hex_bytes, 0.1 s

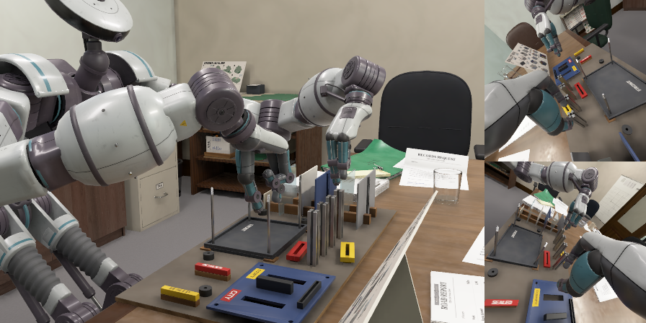R 45 293 1014, 10 99 10, 72 -14 68, 16, tips 22 32 153, 23 83 155, 8 54 93. L 226 308 1255, 0 100 0, 42 0 91, 17, tips 21 -32 153, 23 -84 155, 8 -55 93. Base. Camera 1223, 0 21 98, 100 1 0

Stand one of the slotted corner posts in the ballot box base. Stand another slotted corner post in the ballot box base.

7D091384085C814744DC280080080080080080080080080080180280C80280681FDBC800800800800800800800800800800800800
